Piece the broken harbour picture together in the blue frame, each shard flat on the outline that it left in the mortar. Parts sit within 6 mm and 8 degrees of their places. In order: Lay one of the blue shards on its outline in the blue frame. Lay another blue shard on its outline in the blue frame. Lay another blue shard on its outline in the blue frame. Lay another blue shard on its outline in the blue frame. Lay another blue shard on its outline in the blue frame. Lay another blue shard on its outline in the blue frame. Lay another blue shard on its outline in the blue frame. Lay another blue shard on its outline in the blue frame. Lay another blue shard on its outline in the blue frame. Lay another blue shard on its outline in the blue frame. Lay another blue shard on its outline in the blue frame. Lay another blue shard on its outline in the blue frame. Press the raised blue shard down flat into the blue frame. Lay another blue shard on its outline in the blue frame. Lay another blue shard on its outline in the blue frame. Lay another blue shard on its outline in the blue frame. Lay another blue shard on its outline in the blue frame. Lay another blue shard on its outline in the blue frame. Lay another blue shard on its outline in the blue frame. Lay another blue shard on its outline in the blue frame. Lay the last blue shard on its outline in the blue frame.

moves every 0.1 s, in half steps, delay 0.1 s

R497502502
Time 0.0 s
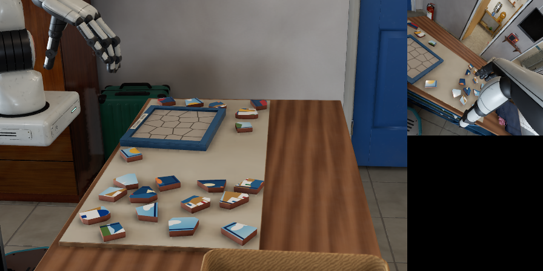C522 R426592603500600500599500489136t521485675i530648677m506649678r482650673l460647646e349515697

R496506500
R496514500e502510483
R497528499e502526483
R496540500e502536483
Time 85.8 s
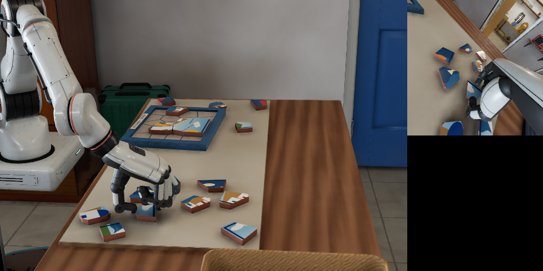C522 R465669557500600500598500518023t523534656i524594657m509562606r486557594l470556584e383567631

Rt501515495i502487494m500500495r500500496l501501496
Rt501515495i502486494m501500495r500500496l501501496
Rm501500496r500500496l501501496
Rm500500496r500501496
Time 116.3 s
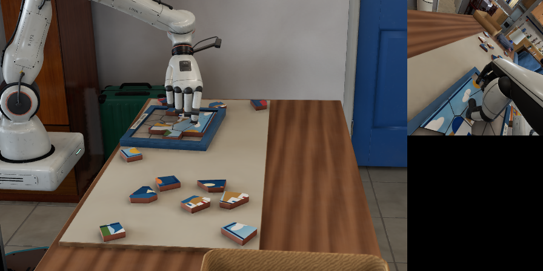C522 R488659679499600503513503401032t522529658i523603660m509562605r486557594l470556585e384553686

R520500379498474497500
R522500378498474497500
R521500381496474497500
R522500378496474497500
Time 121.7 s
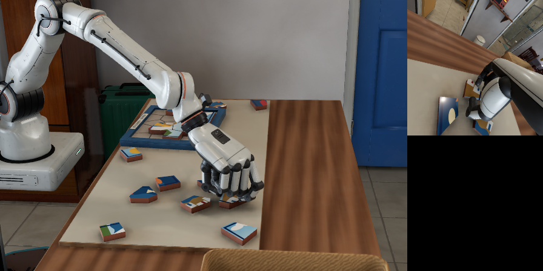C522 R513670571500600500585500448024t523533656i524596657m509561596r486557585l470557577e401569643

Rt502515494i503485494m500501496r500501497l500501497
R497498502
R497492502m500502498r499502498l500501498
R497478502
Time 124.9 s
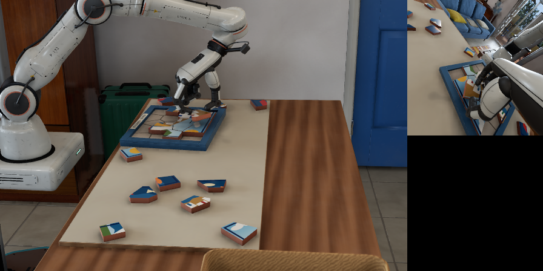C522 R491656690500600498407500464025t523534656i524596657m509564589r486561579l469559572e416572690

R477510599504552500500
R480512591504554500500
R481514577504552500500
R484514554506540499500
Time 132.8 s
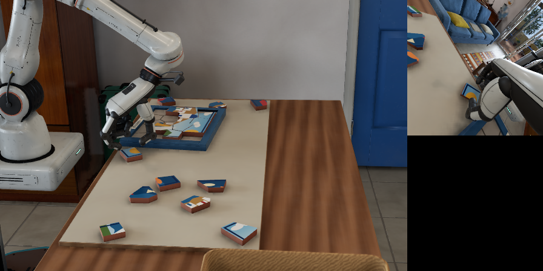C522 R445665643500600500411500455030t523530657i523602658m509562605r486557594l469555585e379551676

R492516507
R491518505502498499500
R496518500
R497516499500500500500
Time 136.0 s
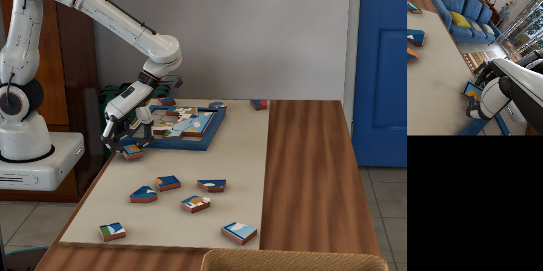C522 R444667644500600500411500454022t524536655i524594657m509563590r486559580l469559573e378551676

R542466522500470500500r500502499
R566470532500462500500
R583476538500456500500
R584486540500454500500
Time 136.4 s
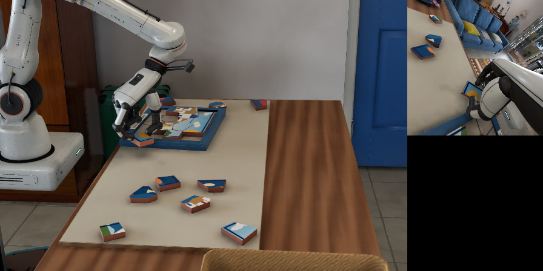C522 R453659649500600501423500436022t524536655i524594657m509564589r486561579l469560572e378551678

R584494540499452498500
R587502541501452497500
R580508538501454497500
R571514534501454497500
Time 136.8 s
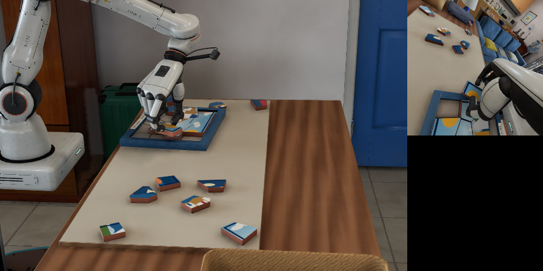C522 R472657658499600500450500414022t524536655i524594657m509564589r486561579l469560572e386554681

R553514525501460497500
R535512517500472496500
R519508510500484496500
R505504502501494497500
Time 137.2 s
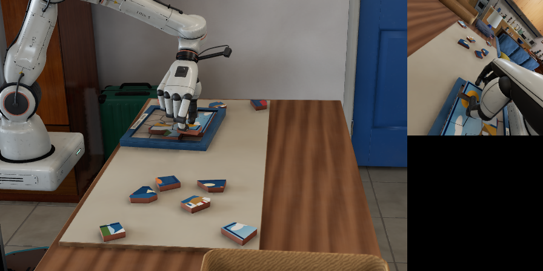C522 R485660664499600500476499403022t524536655i524594657m509564589r486561579l469560572e390555684

hold
hold
R496500497501500497500
hold
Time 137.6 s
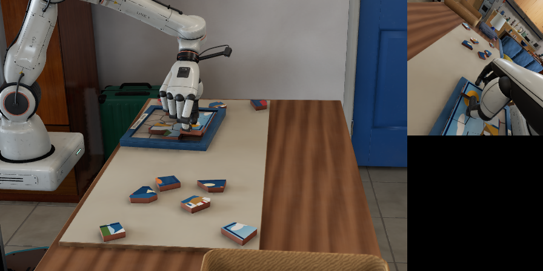C522 R486660665500600500479500402022t524536655i524594657m509564589r486561579l469560572e390555684

R497500499
hold
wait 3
R496504497502500499500
R495508496503498496500
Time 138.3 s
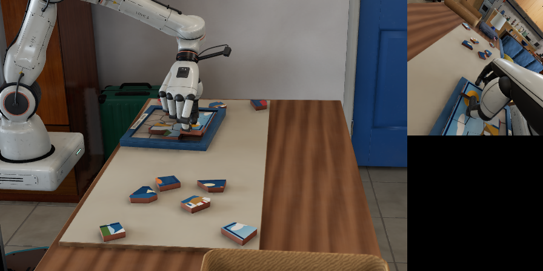C522 R486660665500600500479500402022t524536655i524594657m509564589r486561579l469560572e390555684

R495510496503498494500
R496510497
R496512497
R497512499
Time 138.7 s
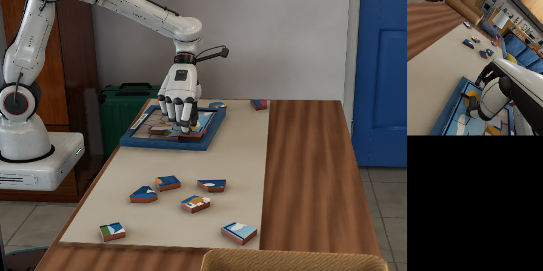C522 R486662664503600502480503402022t524536655i524594657m509564589r486561579l469560572e388555683

R497510502
R497508502
R497508499
R497506499
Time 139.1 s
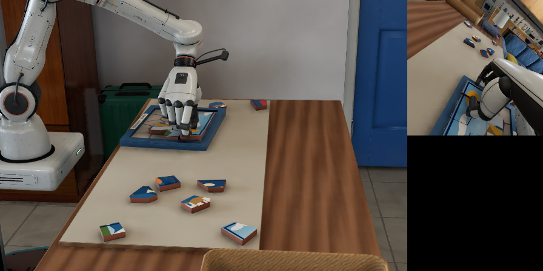C522 R486664664503600502480502402022t524536655i524594657m509564589r486561579l469560572e389555683

R497506499t502516494
hold
hold
hold
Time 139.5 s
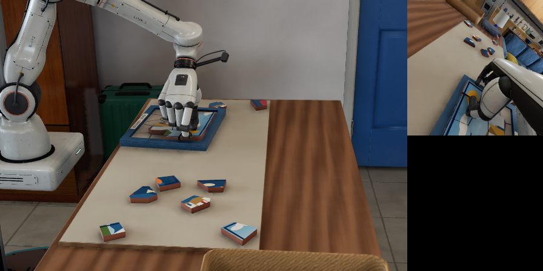C522 R486665664503600502480502402022t524536655i524594657m509564589r486561579l469560572e390555683

Rt500509497i501492497
Rt500501500i500499500
Rt500499500i500501500
Rt500498500i500502500
Rt500497500i500503500
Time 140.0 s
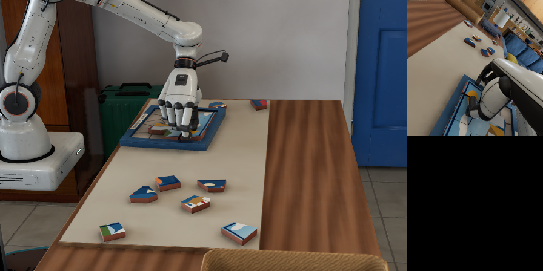C522 R486665664503600502480502402023t524535656i524595657m509564589r486561579l469560572e390555683

Rt499494503i499507501m500499505r500499502l500499502
Rt499497501m500498510r500497509l501497507
Ri499504501m500497511r500498506l500498505
Rm499500508r500496506l501496505
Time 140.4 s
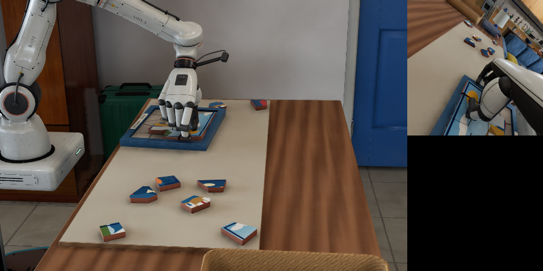C522 R486665664503600502480503402030t523531657i523602658m509562597r486559585l469557577e389555683

Rm499500506r500497505l501498504
Rl501498504
R497498499r500500503
R497492499m500500501r500501502l501500502
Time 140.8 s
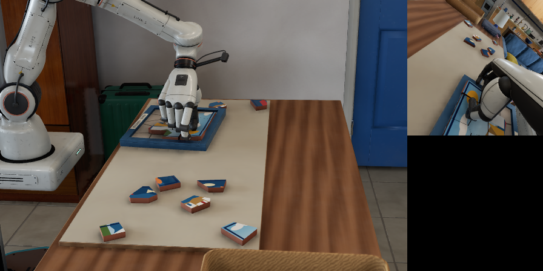C522 R486665664503600502480503402030t523531656i523602658m508561604r486555591l470554582e390555683

R497486499r500501502l501501502
R498482492500496500500
R498482471500488500500r500501501l500501501
R499486441500480500500
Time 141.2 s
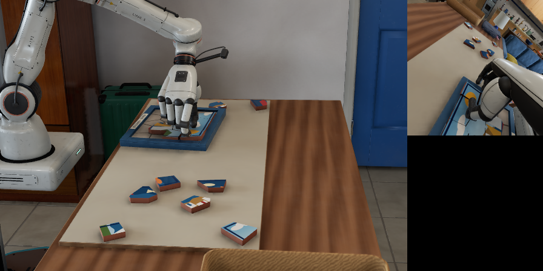C522 R486662663503600502482503402030t523531656i523602658m508561605r486557593l470555584e388554683

R502488409500476500500l500500501
R503490386498472501500
R502494380498470501500
R503496382497470499500
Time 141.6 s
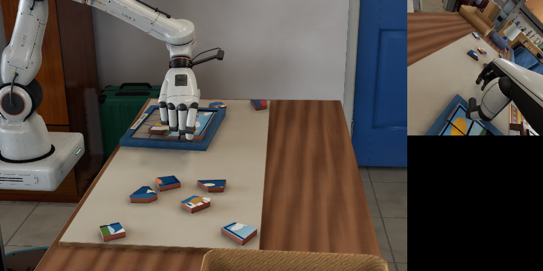C522 R487659642501600503502503400030t523531656i523602658m508561605r486557594l470555585e383552678

R500498381497470499500
R501500378497470499500
R502502380496470497500
R503500382496470497500
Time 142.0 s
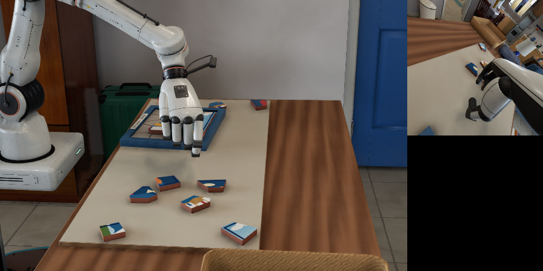C522 R489659617500600503525503403030t523531656i523602658m508561605r486557594l470555585e380552672

R502500380496470497500
R502502380496470497500
R501510383496470497500
R501516387496470497500
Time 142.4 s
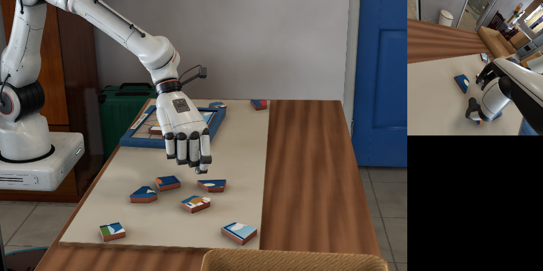C522 R490660591499600502548502412030t523531656i523602658m508561605r486557594l470555585e383554664

R502522401496470497500
R500524418496474497500
R498522444498482497500
R499516469498490497500
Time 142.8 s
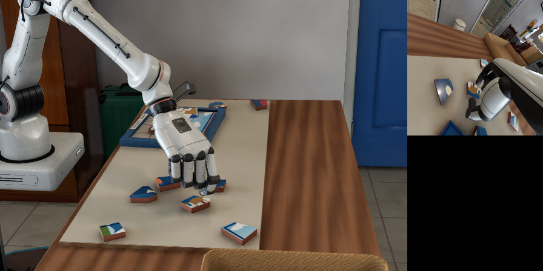C522 R491664571499600501565502424030t523531656i523602658m508561605r486557594l470555585e388558653

R499508489
hold
R498500501
hold
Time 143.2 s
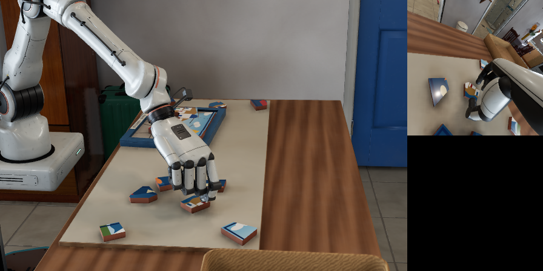C522 R491666568500600500567500426030t523531656i523602658m508561605r486557594l470555585e389560651

hold
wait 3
R497500502500498500500
hold
R497504499
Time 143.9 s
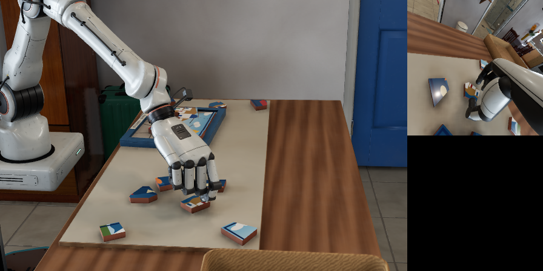C522 R492666568500600500567500426030t523531656i523602658m508561605r486557594l470555585e389560651

R499510498
R500514500
R498514501
R498512501
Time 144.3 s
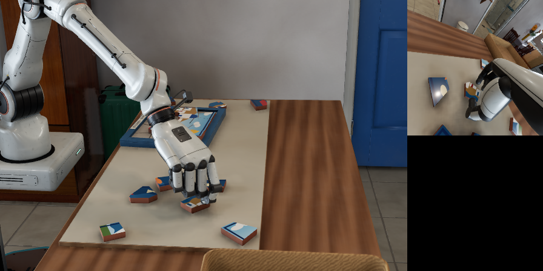C522 R492667568500600500568500426030t523531656i523602658m508561605r486557594l470555585e390560650

R498510501
R497506502
R497504502
hold
